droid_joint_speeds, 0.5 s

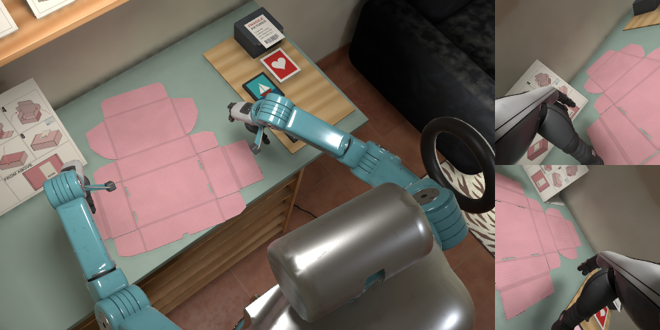R joints 39 22 -33 102 19 -93 19, 522 -189 1008, -5 -19 -98, 97 21 -9, 96, tips 15 -12 123, 21 106 124, 4 106 125. L joints 50 15 -17 68 25 -79 -2, 623 244 1008, -9 2 -100, -97 21 9, 72, tips 15 12 123, 15 -105 124, 6 -43 75. Torso joints 415. Base. Camera 10 235 2191, 33 -27 -90, -60 -80 3

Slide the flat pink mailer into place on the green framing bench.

[-0.04, -0.03, 0.06, 0.07, -0.06, -0.02, -0.04, 0.00, 0.000, 0.000, 0.000, 0.000, 0.000, 0.000, 0.000, 0.000, 0.000, -0.03, 0.02, 0.01, 0.10, -0.01, -0.02, 0.02, 0.25, 0.000, 0.000, 0.000, 0.000, 0.000, 0.000, 0.000, 0.000, 0.000, -0.086, 0.000, 0.000, 0.000]
